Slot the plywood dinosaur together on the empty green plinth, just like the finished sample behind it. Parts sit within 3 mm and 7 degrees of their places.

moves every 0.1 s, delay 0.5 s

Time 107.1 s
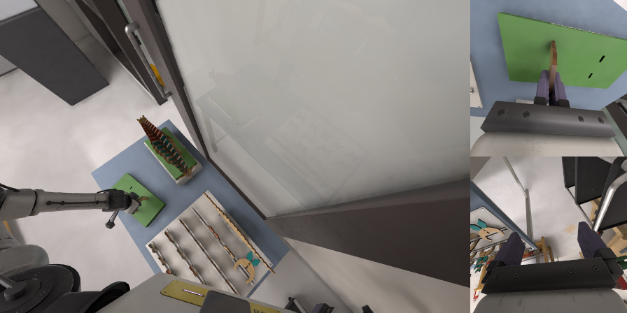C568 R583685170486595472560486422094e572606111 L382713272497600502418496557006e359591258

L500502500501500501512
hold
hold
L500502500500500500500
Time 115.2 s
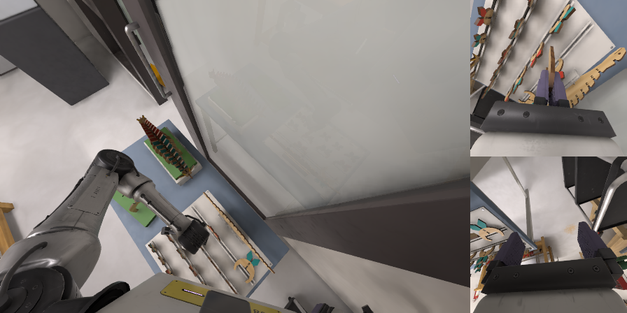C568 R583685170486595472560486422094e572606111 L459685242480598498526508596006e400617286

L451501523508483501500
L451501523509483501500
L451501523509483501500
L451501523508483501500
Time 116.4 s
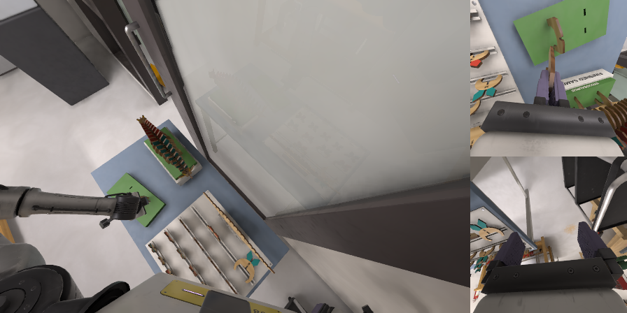C568 R583685170486595472560486422094e571605111 L398686270471595514456474586006e356583257

L464527517507488499500e507512514
L480534510505493499500
L494535505
L500529499
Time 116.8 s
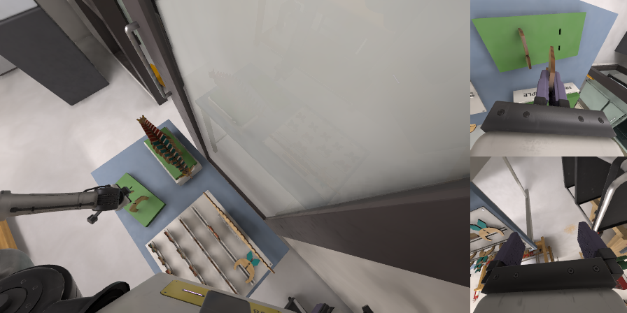C568 R583685170486595472560486422094e571605111 L375689281469593520434463565006e352576250

L501518499
L500508500
hold
hold
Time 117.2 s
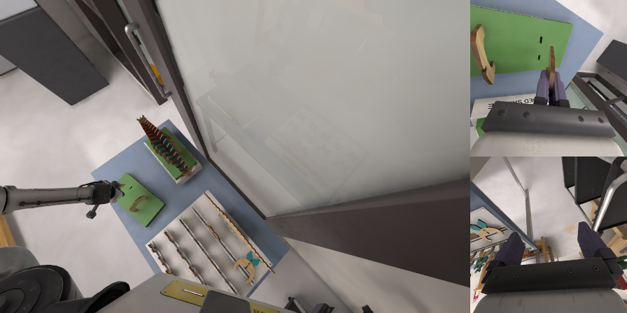C568 R583684170486595472560486422094e571605111 L362701287467591524425459552006e356584257

hold
L500503500
L500507500
L501509500
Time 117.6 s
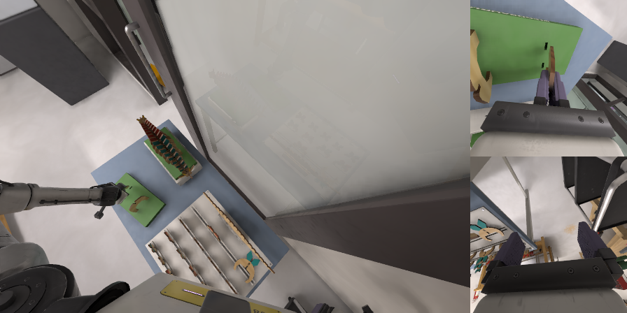C568 R583684170486595472560486422094e571605111 L362708286467591524425459552006e359588259

L500509500
L500507500
L500506500
L501503500499499500500
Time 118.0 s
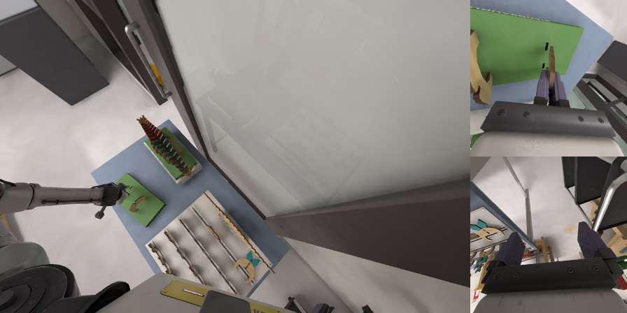C568 R583684170486595472560486422094e572605111 L362710286467591524425459552006e359589260

L501501500498499498500
L499499501495500493500
L496498502492499489500
L496498502491499487500
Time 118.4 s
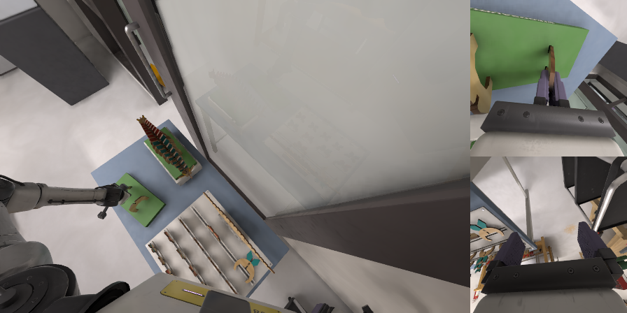C568 R583684170486595472560486422094e571605111 L362713286467591524425459552006e360592261

L496499502492499488500
L498500501494501491500e501496504
L499501500496503494500
L499501499496502495500e502499505
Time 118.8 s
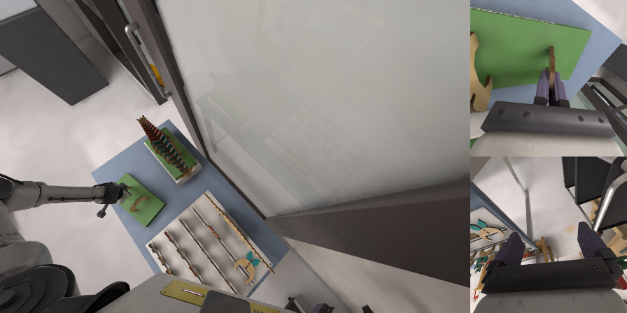C568 R583685170486595472560486422094e572605111 L361713287475595517421470554006e360590261

L499502501496500495500
L498503500495499494500e505501508
L498504501496499494500
L497505502497499495500
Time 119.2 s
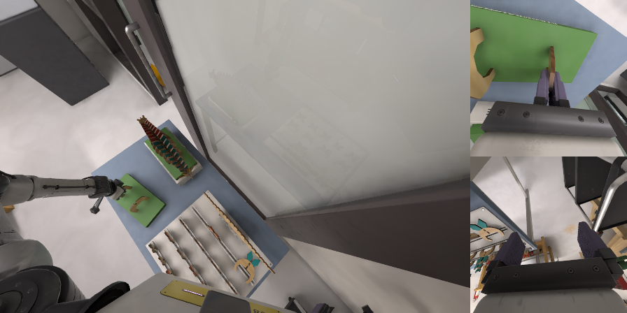C568 R583685170486595472560486422094e572605111 L360712288487599509419484556006e360588263

L497507502497500497500
L498507501498500498500
L498505501
hold
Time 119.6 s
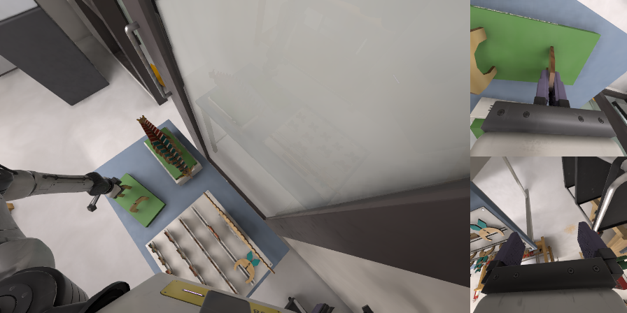C568 R583684170486595472560486422094e572605111 L358712289496600503418495557006e362588266

hold
L499502500500500501512
hold
hold
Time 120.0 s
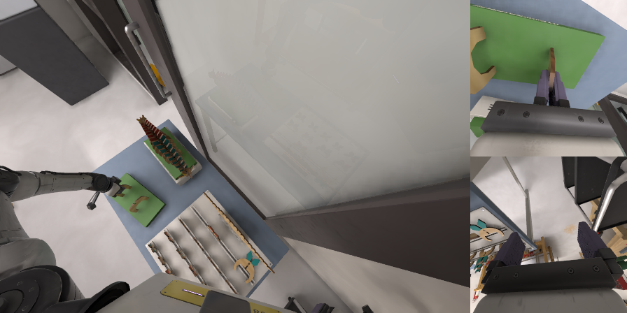C568 R583684170486595472560486422094e571605111 L357715290500600500418500557006e362591265

hold
hold
L500500500500500500500
hold
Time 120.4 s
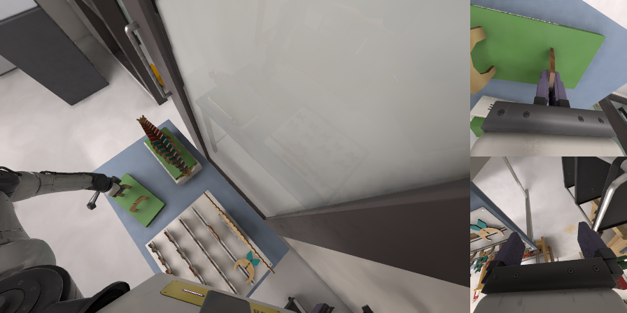C568 R583685170486595472560486422094e571605111 L357715290500600500418500557006e362591265

L500496500
L500491500
L500482500e489485488
L501474499e484479480
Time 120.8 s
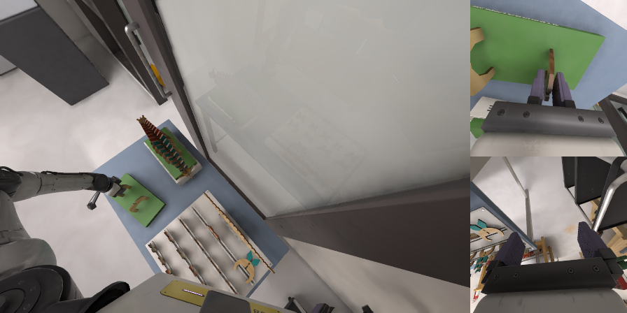C568 R583684170486595472560486422094e571605111 L357715290500600500418500557018e363591265

L506464497500502500500
L515457496500505500500
L529462493499510501500
L541474488498514501506
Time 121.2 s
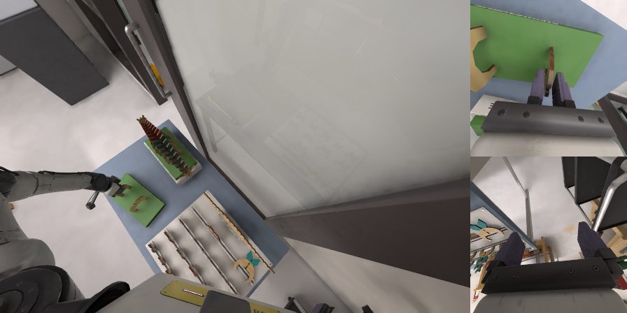C568 R583684170486595472560486422094e571605111 L357713290500600500418500557018e362590265

L551486486498517501500
L553494485498518500500
L554499484498519500500
L553501484498519501500
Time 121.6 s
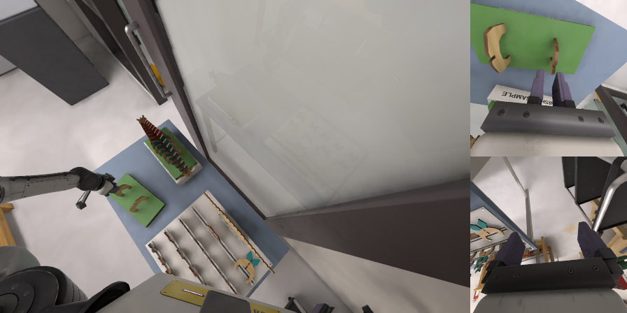C568 R583685170486595472560486422094e572605111 L363695288499600499422499563018e353576253

L553501485498518501500
L554501485498518500500e514515525
L553501485498518500500
L553501486497518501500
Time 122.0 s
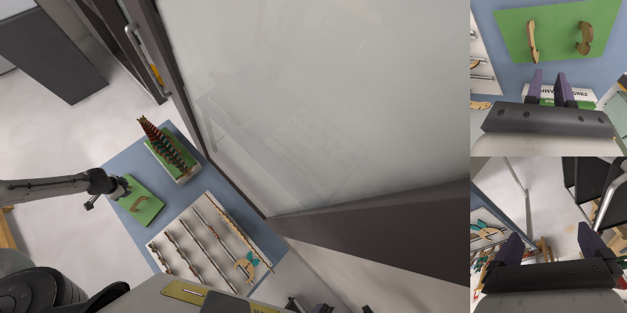C568 R583684170486595472560486422094e572605111 L382691283497600498438500579024e353575252

L553502484497518501500
L554502484497519500500
L553501485497519500500
L553501485497518500500e537525532
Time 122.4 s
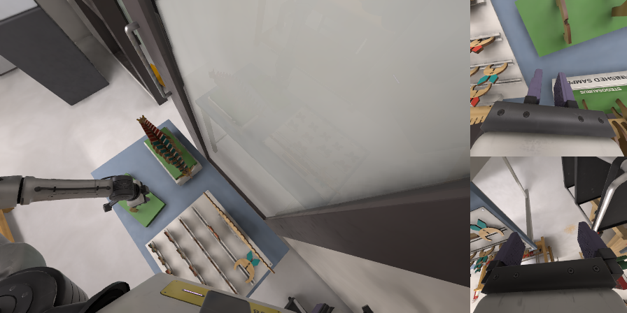C568 R583684170486595472560486422094e572605111 L405692276495600496462502592024e357581260

L553501485497518500500e543525532
L553501485497518500500e547525530
L553501485497518500500e550525527
L553501485497518500500e553523524
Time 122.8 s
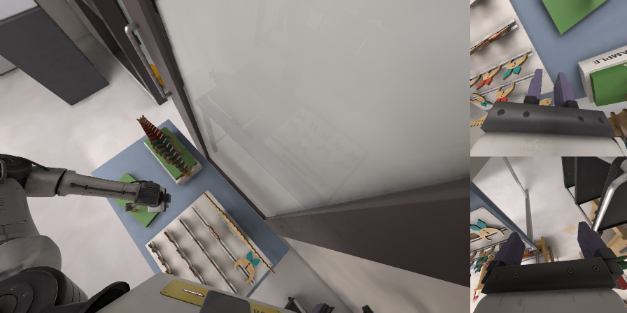C568 R583684170486595472560486422094e571605111 L430692269493599493492506599024e371594276

L553501485497518499500e556521520
L553502485496518499500
L552502485496518499500
L553502485496518500500
